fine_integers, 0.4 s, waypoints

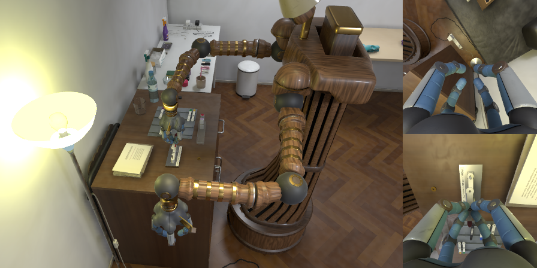R 623 209 957, -1 1 -100, 74 -68 -1, 11, tips 0 -15 177, 16 1 177, 1 15 177, -16 -1 177. L 503 781 1017, 0 0 -100, -17 99 0, 33, tips 0 26 179, 26 0 179, 0 -26 178, -27 0 179. Base. Camera 311 1361 2062, 10 -74 -67, -99 -14 0
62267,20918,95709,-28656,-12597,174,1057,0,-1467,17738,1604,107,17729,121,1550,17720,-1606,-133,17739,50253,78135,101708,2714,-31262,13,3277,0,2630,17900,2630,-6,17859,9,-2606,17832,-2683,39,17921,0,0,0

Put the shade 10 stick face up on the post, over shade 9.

62341,22282,95190,-28504,-12729,120,0,0,-1169,17627,1009,-30,17419,8,973,17426,-1076,16,17463,50228,78026,101766,2713,-31255,20,3293,0,2617,17905,2642,1,17857,0,-2618,17829,-2671,40,17923,-9,0,5
